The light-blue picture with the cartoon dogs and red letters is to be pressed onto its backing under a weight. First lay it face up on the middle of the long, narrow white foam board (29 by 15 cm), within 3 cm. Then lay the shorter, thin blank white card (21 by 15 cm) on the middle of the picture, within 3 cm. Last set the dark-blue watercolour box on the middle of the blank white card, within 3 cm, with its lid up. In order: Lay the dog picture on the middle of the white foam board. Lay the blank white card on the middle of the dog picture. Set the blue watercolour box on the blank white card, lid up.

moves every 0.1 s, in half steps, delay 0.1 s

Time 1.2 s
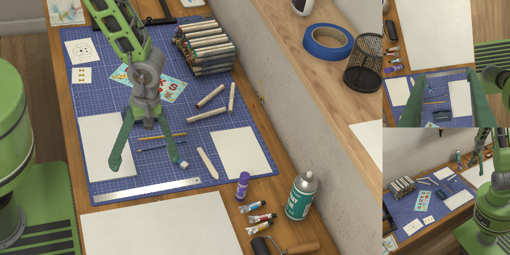C545 R490783492500600500404500474140e435622503

hold
R500502506500502500500
R500506516500504500500
R500512537500506500500
R502518561500510500500
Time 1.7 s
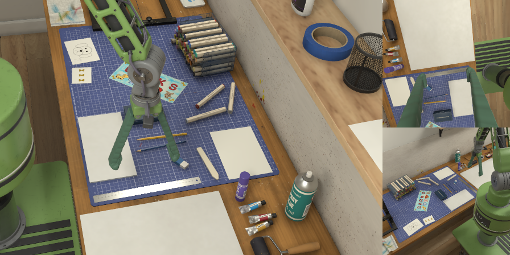C545 R490784495500600500403500476140e435622504

R502524582500516500500
R505528595500520500500
R505528601500520500500
R502530602502518499500
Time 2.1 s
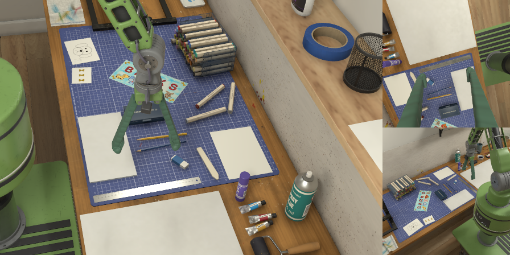C545 R491790514500600499401500488140e439625514

R503530601502520499500
R503530601502520499500
R502530602502520499500
R502530602504520499500
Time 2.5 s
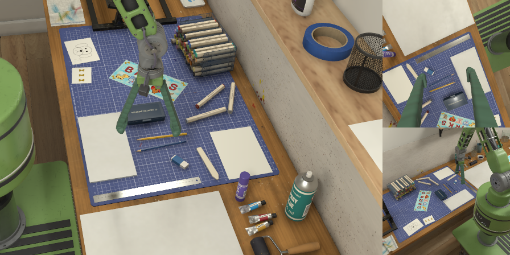C545 R492797536500600498400500503140e443630528

R505528601504520499500
R503530601502520501500
R502530602502520501500
R502530602502520499500
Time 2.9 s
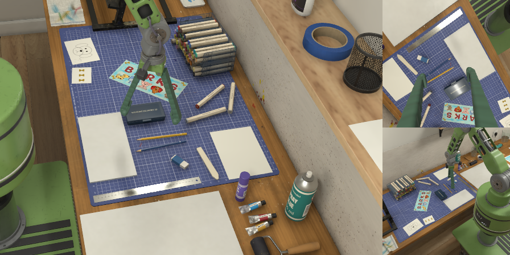C545 R492803559500600498402500519140e446636542

R503530601504520499500
R502530602504518499500
R504530603502518499500
R505530601502518499500
